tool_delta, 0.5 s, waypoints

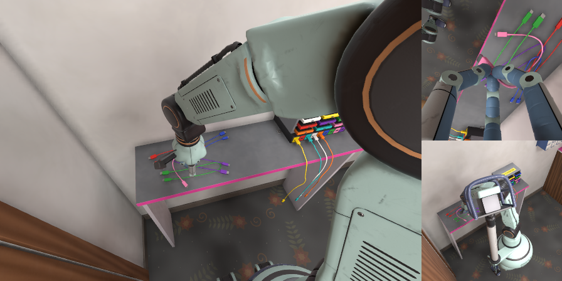R -62 504 318, -5 100 8, -21 -9 97, 2, tips 0 -10 148, 6 6 146, -6 6 146. Base. Head -15 50. Camera 1524, 0 77 64, 100 0 0

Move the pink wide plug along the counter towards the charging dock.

R498590327483505500498t500506498i496495497m510487491
